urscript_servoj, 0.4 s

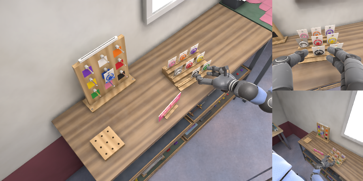R joints -2 62 -65 120 67 -44 141, 548 -460 101, 84 -28 -47, -40 -90 -17, 59, tips 0 -42 177, 15 40 178, -15 40 178. Torso joints 912. Base. Camera 340 300 1069, 37 -41 -83, -79 -61 -5
servoj([-0.0269, 1.0898, -1.1389, 2.0948, 1.1675, -0.7626, 2.4651])
rq_move(156)
set_thumb([0.000, -0.042, 0.177])
set_index([0.015, 0.040, 0.178])
set_middle([-0.015, 0.040, 0.178])
set_torso([0.912])
set_base([0.000, 0.000, 0.0000])

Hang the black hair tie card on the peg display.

servoj([0.0063, 1.0628, -1.1234, 2.0088, 1.0826, -0.7686, 2.5371])
rq_move(155)
set_base([0.000, 0.000, -0.0001])
